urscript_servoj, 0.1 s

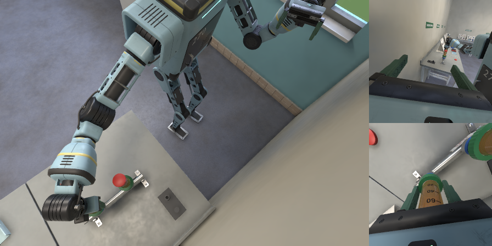R joints 0 66 49 53 -131 101 165, 177 -827 137, 0 -1 -100, 63 78 0, 58. L joints 50 0 7 118 88 -98 151, 412 82 432, 7 -100 -7, -99 -6 -9, 110. Torso joints 499. Base. Camera 443 -631 941, -23 33 -92, 80 60 1
servoj([-0.0047, 1.1540, 0.8552, 0.9277, -2.2782, 1.7570, 2.8847]) # right
rq_move(121) # right
servoj([0.8766, 0.0015, 0.1153, 2.0621, 1.5370, -1.7086, 2.6319]) # left
rq_move(0) # left
set_torso([0.499])
set_base([0.000, 0.000, 0.0000])

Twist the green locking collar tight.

servoj([-0.0037, 1.1529, 0.8539, 0.9258, -2.2768, 1.7575, 2.8839]) # right
rq_move(93) # right
servoj([0.8756, 0.0014, 0.1152, 2.0620, 1.5367, -1.7086, 2.6314]) # left
set_base([0.000, 0.000, 0.0002])
